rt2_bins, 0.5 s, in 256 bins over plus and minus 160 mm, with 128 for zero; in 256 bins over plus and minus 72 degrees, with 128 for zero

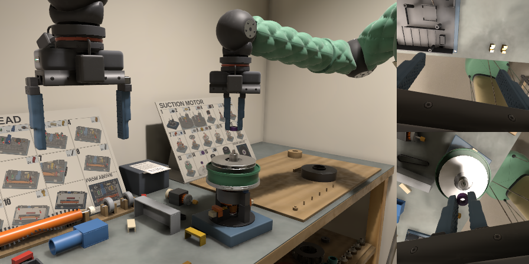R 529 37 1077, 0 0 -100, -70 -71 0, 17. L 456 408 1106, 0 0 -100, 0 -100 0, 110. Base. Camera -29 580 1204, 77 -61 -18, -62 -79 1

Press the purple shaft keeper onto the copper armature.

0 128 128 120 128 128 128 255 128 127 128 128 128 128 0 128 128 128
